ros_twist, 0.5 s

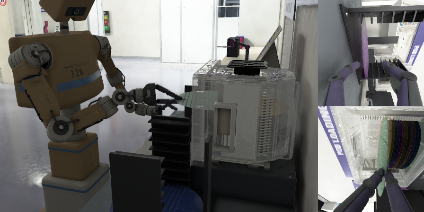R 563 -54 1137, 93 35 5, 5 2 -100, 0, tips 0 26 142, 0 37 158. L 406 430 874, 98 -21 1, -1 1 100, 53, tips 0 35 146, 0 -35 147. Base. Camera 885 -1255 1455, -31 91 -29, 95 32 -2

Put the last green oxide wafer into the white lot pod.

right_twist: {linear: {x: 0.003, y: -0.002, z: 0.009}, angular: {x: 0.00, y: 0.00, z: 0.00}}
right_gripper: {position: 0.000}
right_thumb: {thumb_x: 0.000, thumb_y: 0.000, thumb_z: 0.000}
right_index: {index_x: 0.000, index_y: 0.000, index_z: 0.000}
left_twist: {linear: {x: 0.039, y: -0.010, z: 0.002}, angular: {x: 0.00, y: 0.00, z: 0.00}}
left_gripper: {position: 0.054}
left_thumb: {thumb_x: 0.000, thumb_y: 0.000, thumb_z: 0.000}
left_index: {index_x: 0.000, index_y: 0.000, index_z: 0.000}
cmd_vel: {linear: {x: 0.000, y: 0.000}, angular: {z: 0.000}}
